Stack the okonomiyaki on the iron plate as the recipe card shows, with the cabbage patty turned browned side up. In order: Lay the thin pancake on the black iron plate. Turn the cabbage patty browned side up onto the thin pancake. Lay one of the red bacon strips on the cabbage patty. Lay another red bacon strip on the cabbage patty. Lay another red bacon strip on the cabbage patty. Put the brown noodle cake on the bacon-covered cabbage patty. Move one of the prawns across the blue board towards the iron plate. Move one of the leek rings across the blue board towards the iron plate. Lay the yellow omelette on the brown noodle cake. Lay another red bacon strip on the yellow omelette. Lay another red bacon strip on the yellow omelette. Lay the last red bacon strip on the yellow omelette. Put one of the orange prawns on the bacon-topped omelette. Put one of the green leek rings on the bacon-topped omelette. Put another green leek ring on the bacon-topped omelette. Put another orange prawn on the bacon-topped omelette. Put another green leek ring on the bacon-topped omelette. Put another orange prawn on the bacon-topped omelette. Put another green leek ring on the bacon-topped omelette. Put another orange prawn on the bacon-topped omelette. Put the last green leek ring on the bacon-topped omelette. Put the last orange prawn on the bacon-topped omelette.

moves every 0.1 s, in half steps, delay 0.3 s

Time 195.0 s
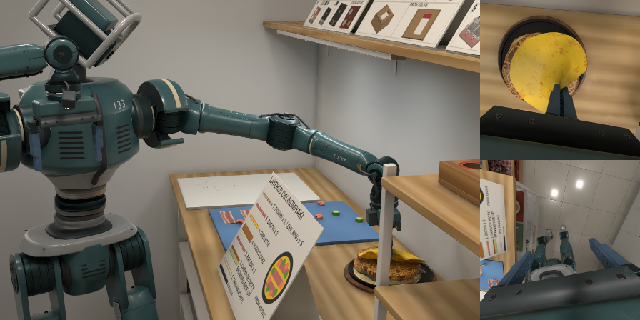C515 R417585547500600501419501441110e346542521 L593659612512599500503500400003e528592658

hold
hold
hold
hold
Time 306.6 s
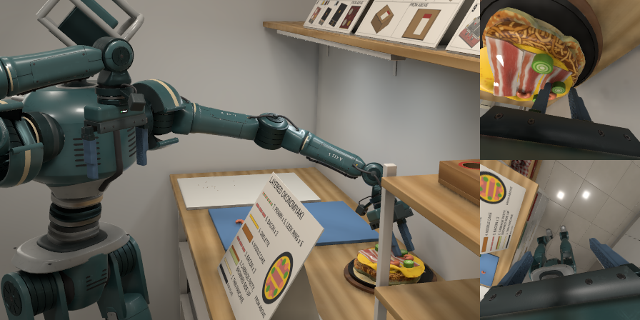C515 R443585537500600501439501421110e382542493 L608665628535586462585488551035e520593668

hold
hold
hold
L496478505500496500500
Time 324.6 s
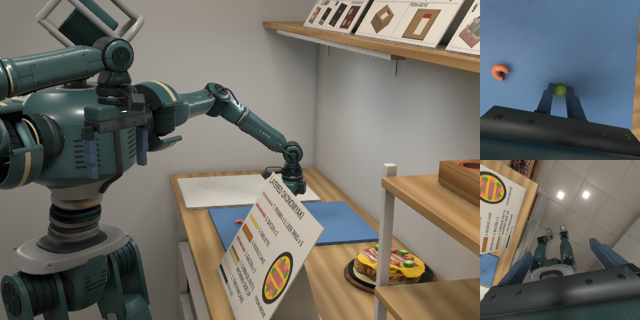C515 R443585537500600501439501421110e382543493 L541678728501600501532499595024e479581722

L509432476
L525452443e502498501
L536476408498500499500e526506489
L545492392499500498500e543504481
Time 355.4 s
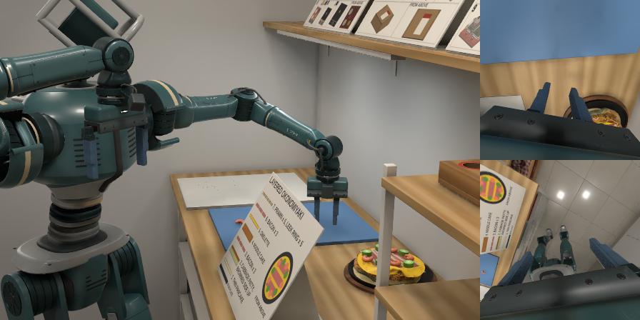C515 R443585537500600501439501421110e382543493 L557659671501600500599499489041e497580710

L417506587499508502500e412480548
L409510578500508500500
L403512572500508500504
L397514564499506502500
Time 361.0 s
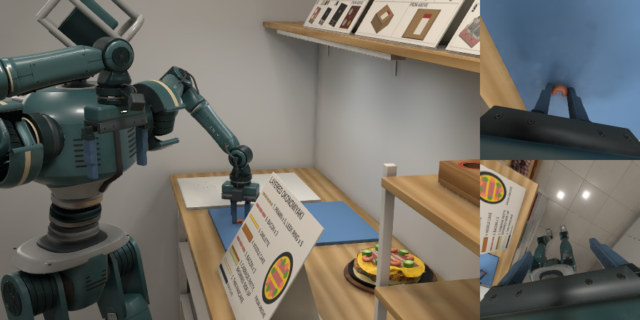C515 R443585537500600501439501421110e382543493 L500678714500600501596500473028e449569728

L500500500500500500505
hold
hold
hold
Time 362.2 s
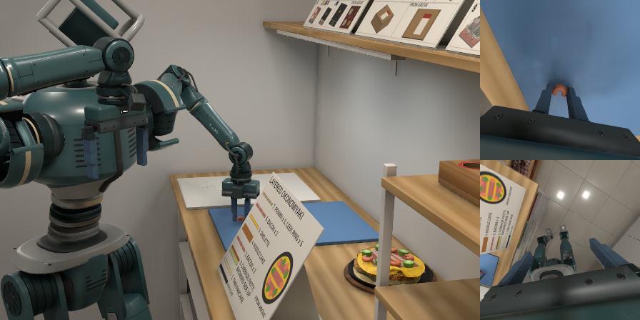C515 R443585537500600501439501421110e382543493 L500672714501600501596500473028e447566728

L601478452499510502500e584520499
L613490445500510500500e600534493
L614492441500510500500
L610492436501512498500
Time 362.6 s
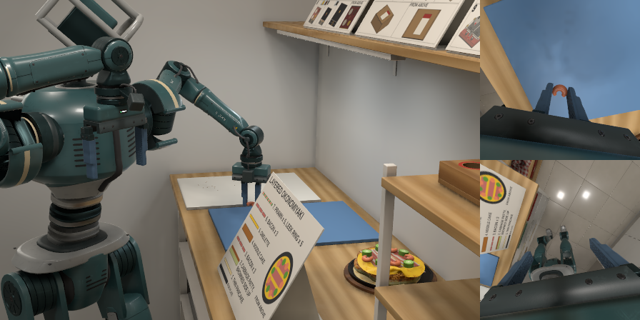C515 R443585537500600501439501421110e382543493 L514661708500600501595500468028e454566727

L603494430501512498500
L597496422500510500500
L593496414500510500500
L586498408501512498500
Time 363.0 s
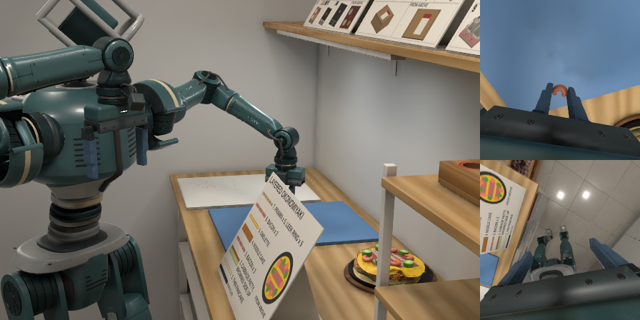C515 R443585537500600501439501421110e382542493 L539659694500600501592500461028e477573722

L580500402499512498500
L575500399499510498500
L571500396501510498500
L569500395500510500500e574518409
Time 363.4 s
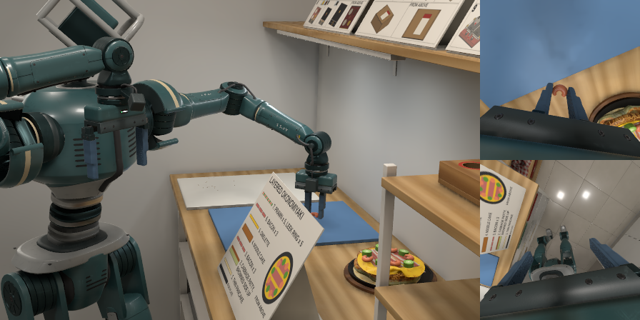C515 R443585537500600501439501421110e382542493 L558659673500600500588500453028e497580710

L569500395500512500500e566514400
L571498396501512498500
L564506400501510498500
L552518421501508498500
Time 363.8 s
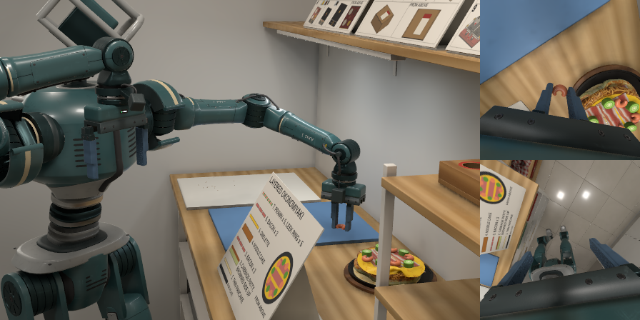C515 R443585537500600501439501421110e382543493 L574659650500600500584500446028e513585689

L534530447501506498500
L517534476
L505530495498500499511
L501518502
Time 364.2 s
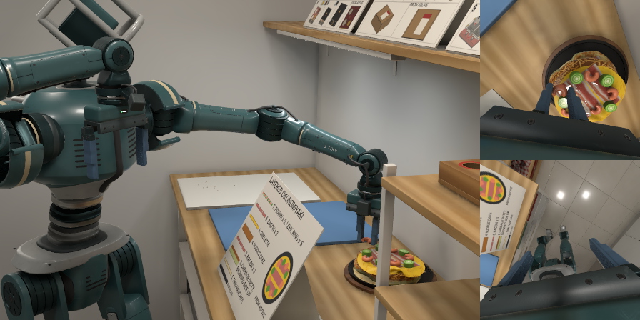C515 R443585537500600501439501421110e382543493 L586662632500600501580501441028e521590667

hold
hold
hold
hold
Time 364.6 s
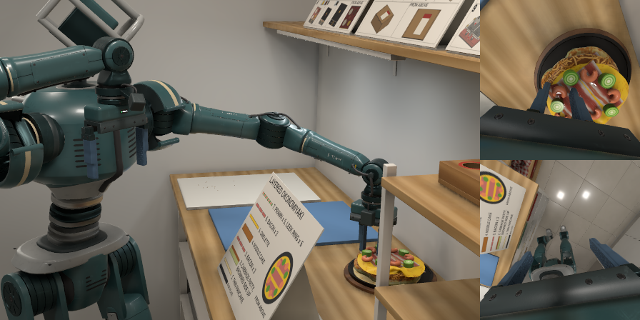C515 R443585537500600501439501421110e382543493 L586666632500600500580500441039e521592664

hold
hold
hold
hold
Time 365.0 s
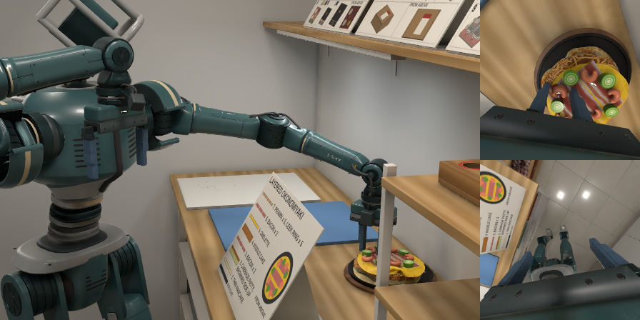C515 R443585537500600501439501421110e382543493 L586666632500600500580500441039e521592664

L499474502
L494450507500504500508
L477440531500512500500
L458442559500520500516
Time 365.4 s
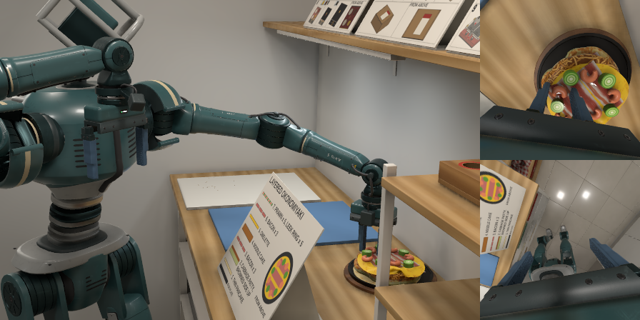C515 R443585537500600501439501421110e382543493 L586664632500600500580500441039e521591665

L446446580500528500500
L439450589501532502511
L437452590501534502500
L435452590499534502511
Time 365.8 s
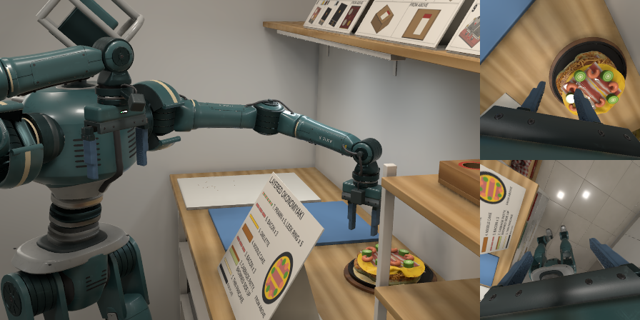C515 R443585537500600501439501421110e382543493 L578651643501600500571499430057e516584684

L435452590499532502500
L437454590499532502510
L440456587499532502500
L445460578501530502504
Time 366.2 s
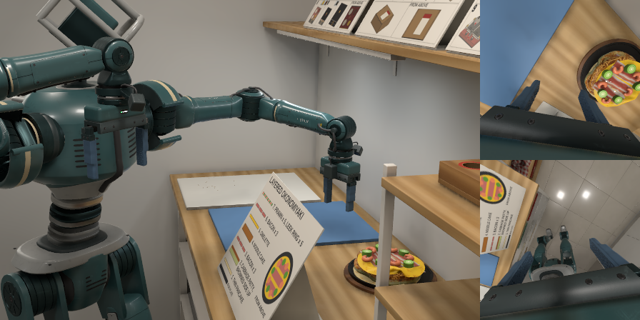C515 R443585537500600501439501421110e382543493 L564641663501600501551500414077e502580705

L458468561501522502500
L471478544499516502500
L483488522
hold
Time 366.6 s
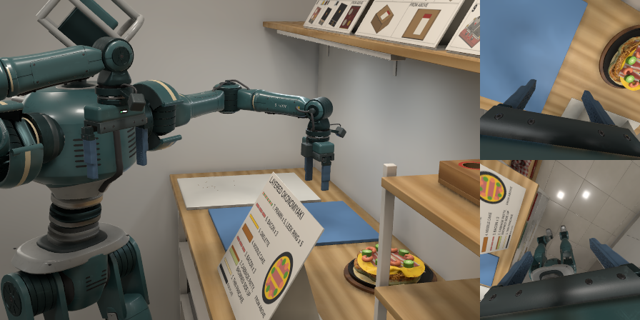C515 R443585537500600501439501421110e382543493 L552632679501600501532500405089e487578717

hold
hold
hold
hold
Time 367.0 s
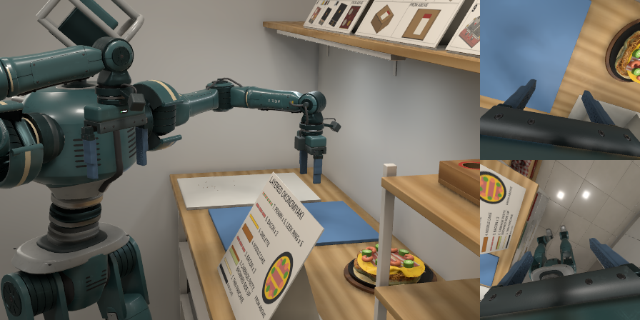C515 R443585537500600501439501421110e382543493 L550631682500600500528500404089e484577719

hold
hold
hold
hold
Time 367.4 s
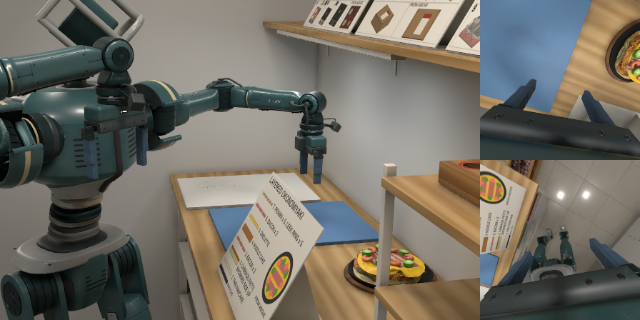C515 R443585537500600501439501421110e382543493 L550631682500600500529500404089e485577719

hold
hold
hold
hold
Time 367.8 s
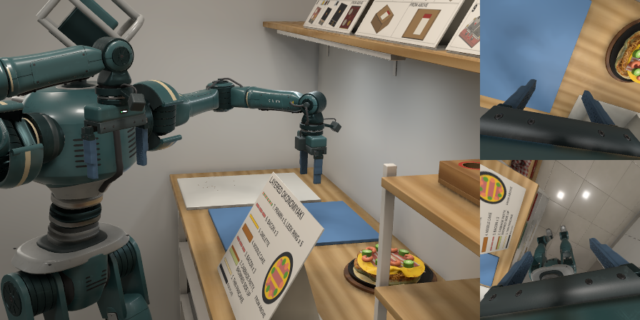C515 R443585537500600501439501421110e382543493 L550631682500600500529500404089e485577719

hold
hold
hold
hold
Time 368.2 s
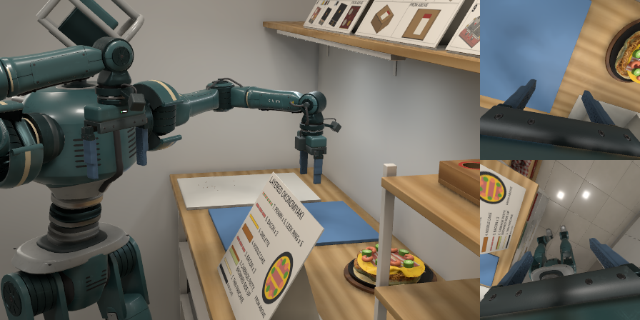C515 R443585537500600501439501421110e382543493 L550631682500600500529500404089e485577719

hold
hold
hold
hold
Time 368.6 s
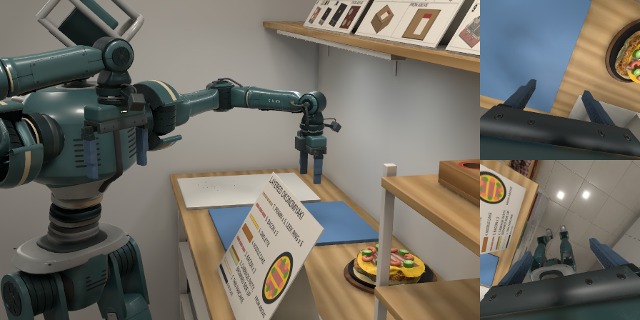C515 R443585537500600501439501421110e382543493 L550631682500600500529500404089e485577719

hold
hold
hold
hold
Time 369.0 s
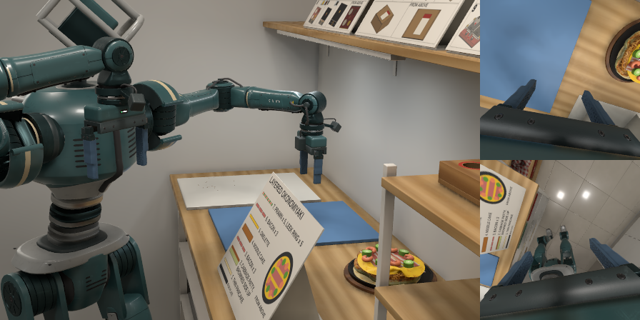C515 R443585537500600501439501421110e382543493 L550631682500600500529500404089e485577719

hold
hold
hold
hold
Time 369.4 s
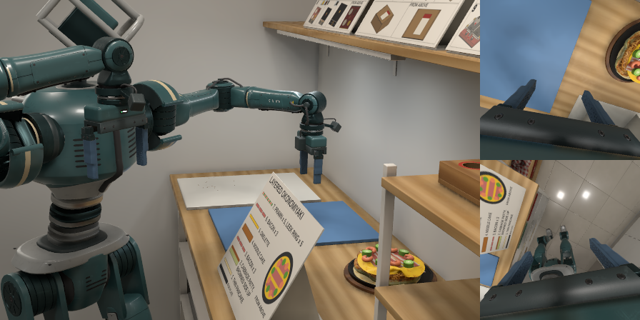C515 R443585537500600501439501421110e382543493 L550631682500600500529500404089e485577719

hold
hold
hold
hold
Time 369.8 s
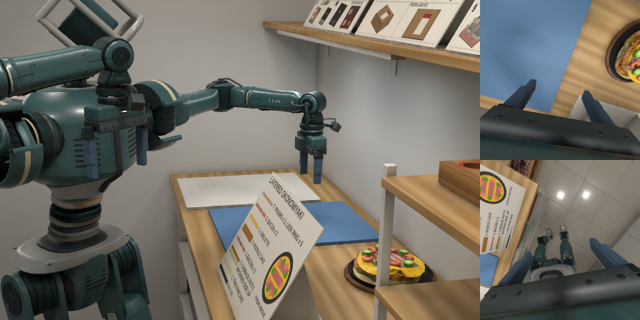C515 R443585537500600501439501421110e382543493 L550631682500600500529500404089e485577719

hold
hold
hold
hold
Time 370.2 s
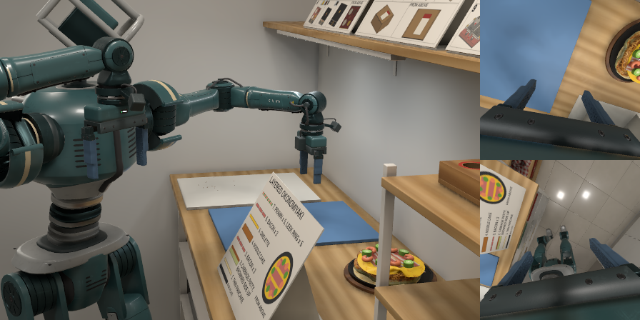C515 R443585537500600501439501421110e382543493 L550631682500600500529500404089e485577719

hold
hold
hold
hold
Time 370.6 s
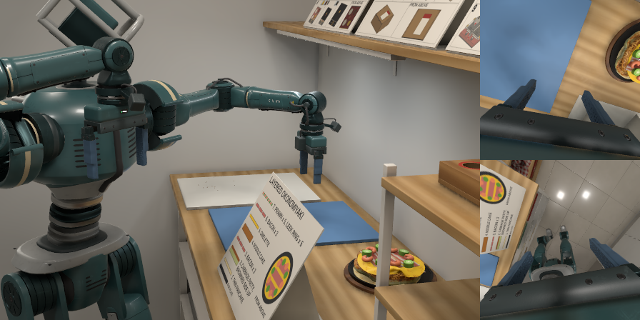C515 R443585537500600501439501421110e382543493 L550631682500600500529500404089e485577719

hold
hold
hold
hold
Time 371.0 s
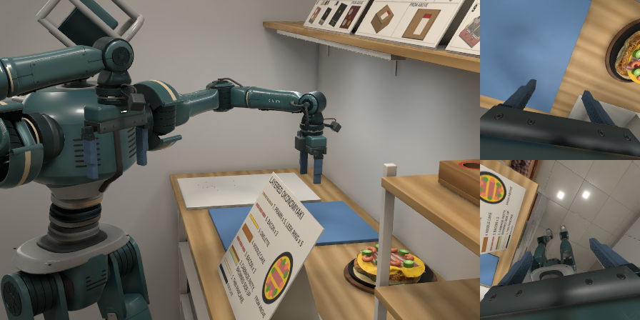C515 R443585537500600501439501421110e382543493 L550631682500600500529500404089e485577719

hold
hold
hold
hold
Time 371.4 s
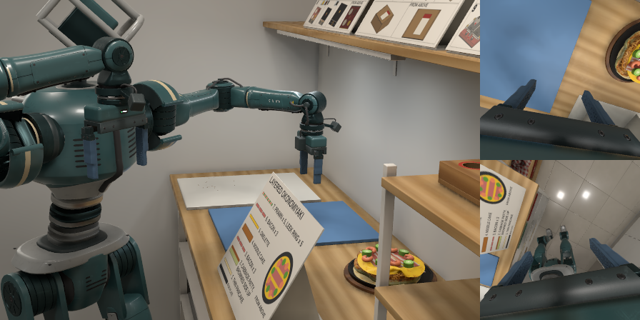C515 R443585537500600501439501421110e382543493 L550631682500600500529500404089e485577719

hold
hold
hold
hold
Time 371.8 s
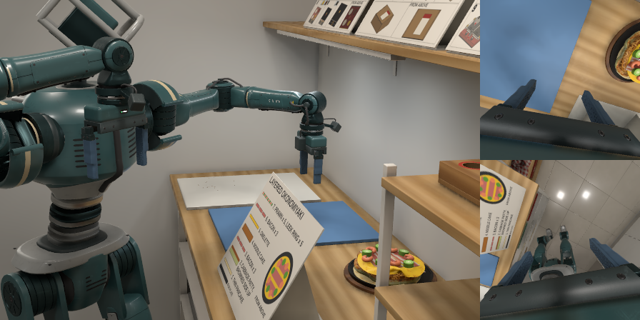C515 R443585537500600501439501421110e382543493 L550631682500600500529500404089e485577719

hold
hold
hold
hold
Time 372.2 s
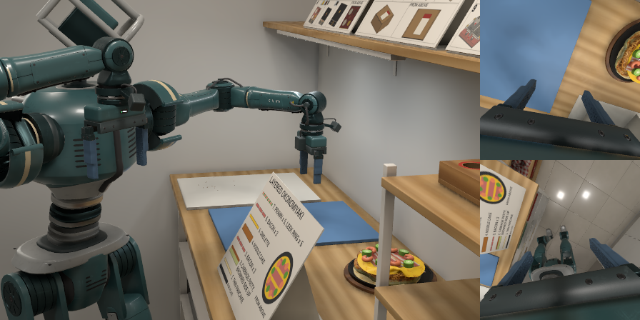C515 R443585537500600501439501421110e382543493 L550631682500600500529500404089e485577719

hold
hold
hold
hold
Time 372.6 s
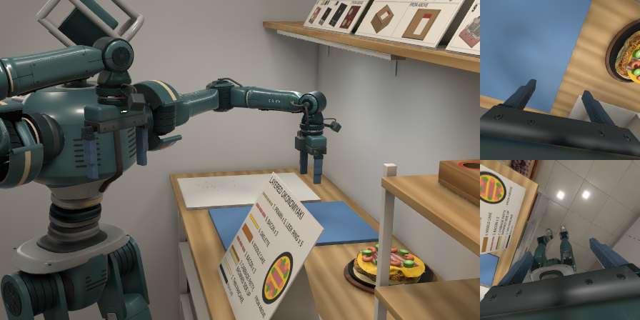C515 R443585537500600501439501421110e382543493 L550631682500600500529500404089e485577719

hold
hold
hold
hold
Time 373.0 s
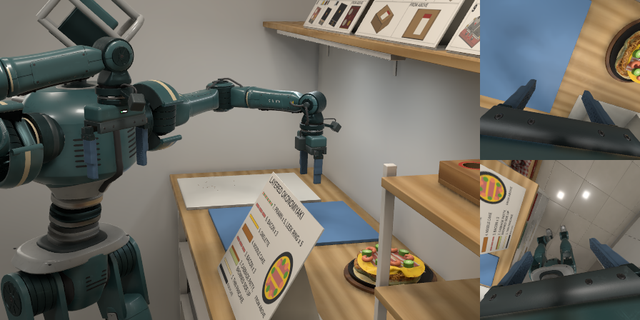C515 R443585537500600501439501421110e382543493 L550631682500600500529500404089e485577719

hold
hold
hold
hold
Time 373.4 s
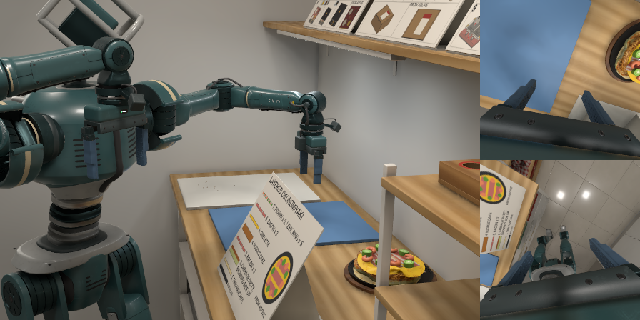C515 R443585537500600501439501421110e382543493 L550631682500600500529500404089e485577719

hold
hold
hold
hold
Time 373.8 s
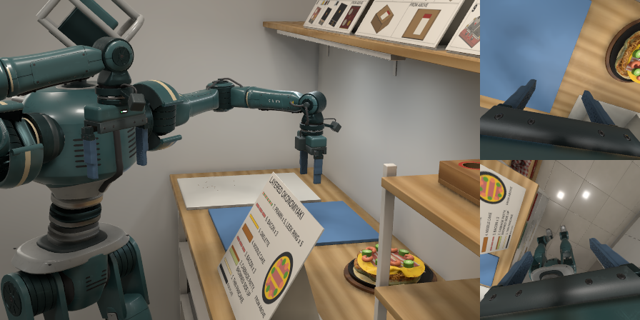C515 R443585537500600501439501421110e382543493 L550631682500600500529500404089e485577719

done
